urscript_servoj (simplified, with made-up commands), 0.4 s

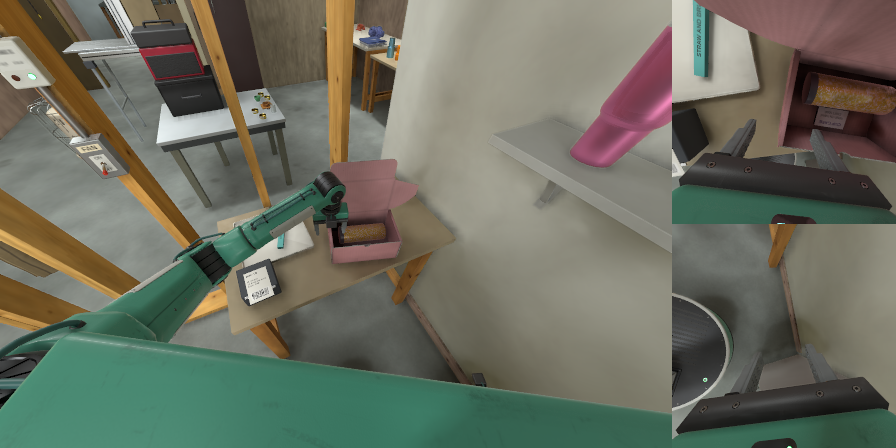R joints -52 15 7 125 -1 -52 -20, 202 -382 794, 37 -19 -91, 45 -82 36, 62. L joints 47 18 -55 88 44 -101 64, 616 86 973, 7 2 -100, 23 -97 0, 80. Torso joints 803. Base. Head 7 50. Camera 130 9 1590, 64 8 -76, 12 -99 0
right: servoj([-0.9162, 0.2638, 0.1152, 2.1744, -0.0146, -0.9078, -0.3545])
right: rq_move(112)
left: servoj([0.8230, 0.3138, -0.9514, 1.5321, 0.7597, -1.7675, 1.1115])
left: rq_move(70)
set_torso([0.803])
set_base([0.000, 0.000, 0.0000])
set_head([0.1180, 0.8680])

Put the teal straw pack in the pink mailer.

right: servoj([-0.9161, 0.2643, 0.1157, 2.1761, -0.0141, -0.9101, -0.3546])
left: servoj([0.7626, 0.5242, -0.9214, 1.6276, 0.7681, -1.6643, 1.0219])
left: rq_move(84)
set_base([0.000, 0.000, -0.0004])
